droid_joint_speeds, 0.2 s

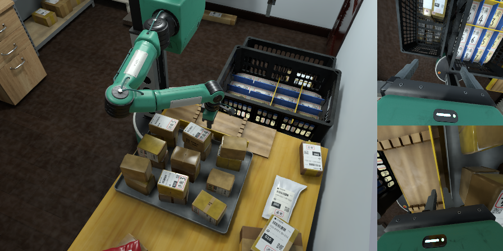R joints 92 86 -106 129 -99 79 -136, 393 -406 843, -1 1 -100, 1 -100 -1, 18. L joints 83 58 -60 122 99 -112 63, 465 284 1046, 0 1 -100, -1 -100 -1, 110. Torso joints 571. Base. Camera 628 -1222 1916, -24 57 -79, 92 38 0

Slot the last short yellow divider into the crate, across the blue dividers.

[-0.18, -0.05, -0.09, -0.04, -0.22, -0.19, 0.10, 0.83, 0.00, 0.00, 0.00, 0.00, 0.00, 0.00, 0.00, 0.00, 0.000, 0.000, 0.000, 0.00]
